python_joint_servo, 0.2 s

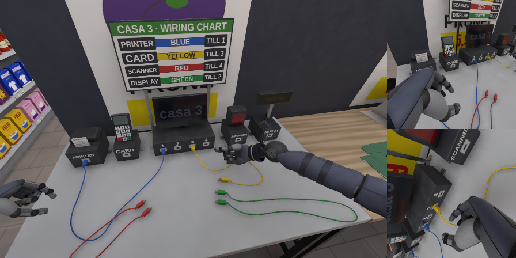R joints 35 61 -53 98 -91 29 -75, 582 -220 117, 35 93 -11, 51 -28 -81, 16, tips 15 25 124, 15 69 126, 7 44 75, -10 40 66, -22 39 60. L joints -19 63 20 111 105 -55 2, 441 331 178, -3 -65 -76, -98 17 -11, 13, tips 14 -27 124, 15 -67 125, 7 -44 74, -10 -40 66, -21 -39 59. Torso joints 730. Base. Head -12 40. Camera 133 -18 632, 75 -16 -64, -21 -98 0
right.servo_j([0.608, 1.068, -0.918, 1.709, -1.585, 0.499, -1.303])
right.gripper.move(0.016)
right.move_thumb(0.015, 0.025, 0.124)
right.move_index(0.015, 0.069, 0.126)
right.move_middle(0.007, 0.044, 0.075)
right.move_ring(-0.010, 0.040, 0.066)
right.move_little(-0.022, 0.039, 0.060)
left.servo_j([-0.325, 1.099, 0.352, 1.937, 1.833, -0.956, 0.030])
left.gripper.move(0.013)
left.move_thumb(0.014, -0.027, 0.124)
left.move_index(0.015, -0.067, 0.125)
left.move_middle(0.007, -0.044, 0.074)
left.move_ring(-0.010, -0.040, 0.066)
left.move_little(-0.021, -0.039, 0.059)
torso.move(0.730)
base.move(0.000, 0.000, 0.000)
head.move(-0.214, 0.694)

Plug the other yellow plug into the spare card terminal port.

right.servo_j([0.578, 1.137, -0.912, 1.764, -1.603, 0.467, -1.423])
right.move_index(0.015, 0.068, 0.126)
right.move_little(-0.021, 0.039, 0.060)
left.move_index(0.015, -0.067, 0.126)
left.move_middle(0.006, -0.044, 0.074)
left.move_little(-0.022, -0.039, 0.059)
